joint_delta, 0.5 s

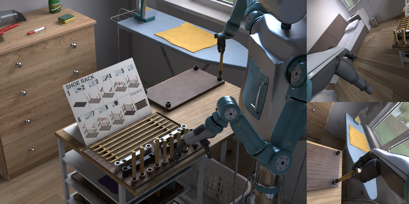R joints 33 117 -110 100 14 -26 152, 19 -733 205, -2 -3 -100, -2 -100 3, 7, tips 14 33 124, 24 52 125, 6 58 126. L joints 23 19 7 124 21 -108 6, 443 311 324, 0 0 -100, -100 0 0, 96, tips 15 12 123, 21 -106 124, 4 -106 125. Torso joints 480. Base. Camera 811 1601 1362, -15 -84 -52, -98 17 0

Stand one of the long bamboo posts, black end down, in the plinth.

R518488483499483477512493t500508498i499498499m500493497 B500500500
